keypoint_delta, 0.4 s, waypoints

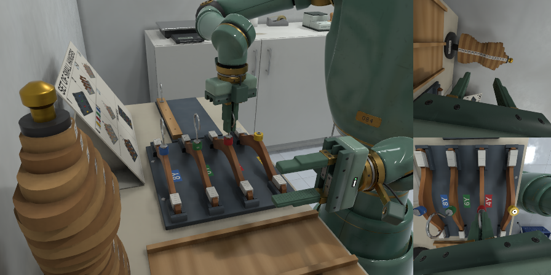R 56 355 694, 0 100 0, 87 0 49, 3. L 116 298 392, -96 0 -27, 0 -100 0, 52. Base. Camera 487, 0 49 87, 100 0 0

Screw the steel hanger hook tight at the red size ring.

R500500500503499519496499481 L500500501500500498500500498 B500500500
